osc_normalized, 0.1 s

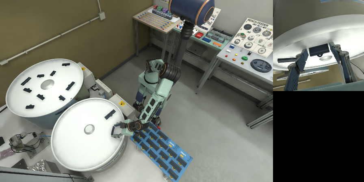R 550 85 27, 41 -58 -70, 81 58 0, 70. Base. Camera 657 446 1011, -40 -41 -82, -70 72 -3

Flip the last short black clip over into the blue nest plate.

[0.000, 0.000, 0.000, 0.000, 0.000, 0.000, 0.15, 0.000, 0.000, 0.000]
